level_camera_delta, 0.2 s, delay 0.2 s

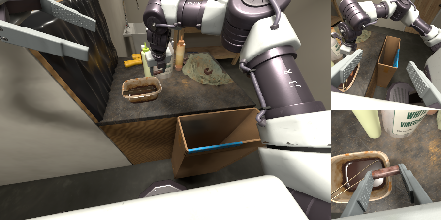R -42 337 543, -9 91 41, 94 -6 34, 55. L -153 74 242, 85 46 26, 23 11 -97, 104. Camera 480, 0 77 63, 100 0 0

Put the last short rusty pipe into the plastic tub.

R397504493499488498461 L500500500500500500500
